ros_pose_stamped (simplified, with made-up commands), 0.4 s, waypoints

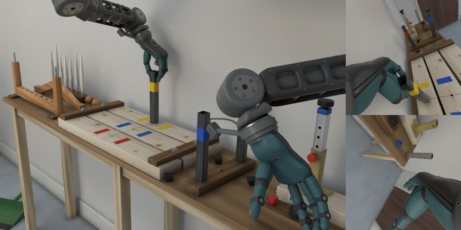R -234 -246 197, -76 -11 -64, 45 -79 -41, 96, tips 15 -12 123, 21 106 124, 4 106 125, -13 107 122. L 548 226 217, -1 1 -100, 24 97 1, 13, tips 15 -33 123, 26 -69 126, 6 -53 121, -10 -43 55. Base. Camera -816 -216 565, 91 25 -33, 27 -96 1
right_pose: {position: {x: -0.2344, y: -0.2455, z: 0.1969}, orientation: {x: -0.849, y: -0.311, z: 0.417, w: 0.090}}
right_gripper: {position: 0.0960}
right_thumb: {thumb_x: 0.0150, thumb_y: -0.0121, thumb_z: 0.1231}
right_index: {index_x: 0.0211, index_y: 0.1057, index_z: 0.1242}
right_middle: {middle_x: 0.0040, middle_y: 0.1063, middle_z: 0.1253}
right_ring: {ring_x: -0.0125, ring_y: 0.1067, ring_z: 0.1216}
left_pose: {position: {x: 0.5482, y: 0.2263, z: 0.2169}, orientation: {x: -0.121, y: -0.993, z: -0.006, w: 0.005}}
left_gripper: {position: 0.0127}
left_thumb: {thumb_x: 0.0148, thumb_y: -0.0330, thumb_z: 0.1228}
left_index: {index_x: 0.0256, index_y: -0.0688, index_z: 0.1261}
left_middle: {middle_x: 0.0057, middle_y: -0.0525, middle_z: 0.1215}
left_ring: {ring_x: -0.0098, ring_y: -0.0428, ring_z: 0.0553}
base: {forward: 0.0000, left: 0.0000, turn_left: 0.000}

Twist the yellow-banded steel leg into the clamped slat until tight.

right_pose: {position: {x: -0.2348, y: -0.2457, z: 0.1969}, orientation: {x: -0.849, y: -0.311, z: 0.417, w: 0.090}}
right_thumb: {thumb_x: 0.0149, thumb_y: -0.0120, thumb_z: 0.1231}
right_index: {index_x: 0.0211, index_y: 0.1056, index_z: 0.1242}
left_pose: {position: {x: 0.5440, y: 0.2303, z: 0.2159}, orientation: {x: 0.290, y: -0.957, z: -0.003, w: 0.008}}
left_gripper: {position: 0.0503}
left_thumb: {thumb_x: 0.0157, thumb_y: -0.0129, thumb_z: 0.1239}
left_index: {index_x: 0.0244, index_y: -0.0785, index_z: 0.1259}
left_middle: {middle_x: 0.0057, middle_y: -0.0822, middle_z: 0.1248}
left_ring: {ring_x: -0.0098, ring_y: -0.0418, ring_z: 0.0603}
